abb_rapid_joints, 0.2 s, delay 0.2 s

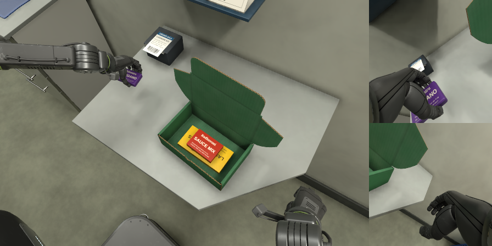R joints 30 57 -33 112 39 -70 40, 539 -297 118, 6 0 -100, 100 -3 6, 35, tips 12 16 105, 17 63 105, 3 63 105, -10 64 102, -23 65 91. L joints 100 63 -121 100 57 -40 68, 570 326 113, 2 -12 -99, -99 -17 0, 47, tips 13 -10 104, 18 -70 105, 4 -69 105, -10 -68 102, -24 -67 92. Torso joints 746. Base. Camera 329 -186 751, 30 35 -89, 65 -76 -8
T_ROB_R: MoveAbsJ [30.2,56.6,-32.5,111.6,38.8,-70.2,40.4], vmax, fine, tool0;
T_ROB_R: g_MoveTo 34.7;
T_ROB_R: Set_thumb [12.4,15.8,104.6];
T_ROB_R: Set_index [17.4,63.3,105.1];
T_ROB_R: Set_middle [3.0,62.8,105.0];
T_ROB_R: Set_ring [-10.3,63.5,102.3];
T_ROB_R: Set_little [-23.2,65.4,91.3];
T_ROB_L: MoveAbsJ [100.1,63.4,-121.2,100.1,57.1,-40.4,67.8], vmax, fine, tool0;
T_ROB_L: g_MoveTo 47.0;
T_ROB_L: Set_thumb [13.0,-10.0,104.2];
T_ROB_L: Set_index [17.8,-69.9,105.1];
T_ROB_L: Set_middle [3.7,-69.3,104.9];
T_ROB_L: Set_ring [-10.2,-68.5,101.8];
T_ROB_L: Set_little [-24.3,-67.0,92.0];
Set_torso [746.2];
Set_base [0.0,0.0,0.0];

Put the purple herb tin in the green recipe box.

T_ROB_R: MoveAbsJ [30.3,56.7,-32.5,111.7,38.9,-70.3,40.4], vmax, fine, tool0;
T_ROB_R: g_MoveTo 34.9;
T_ROB_R: Set_thumb [12.6,15.9,104.8];
T_ROB_R: Set_middle [3.0,62.5,105.0];
T_ROB_R: Set_ring [-10.2,63.0,102.3];
T_ROB_R: Set_little [-23.1,65.5,91.3];
T_ROB_L: MoveAbsJ [97.8,51.5,-118.1,106.5,49.2,-49.1,84.1], vmax, fine, tool0;
T_ROB_L: g_MoveTo 32.5;
T_ROB_L: Set_thumb [13.0,-31.0,100.2];
T_ROB_L: Set_index [17.8,-59.8,104.2];
T_ROB_L: Set_middle [3.4,-63.4,103.9];
T_ROB_L: Set_ring [-10.7,-65.5,102.3];
T_ROB_L: Set_little [-23.7,-65.3,91.5];
Set_torso [745.2];
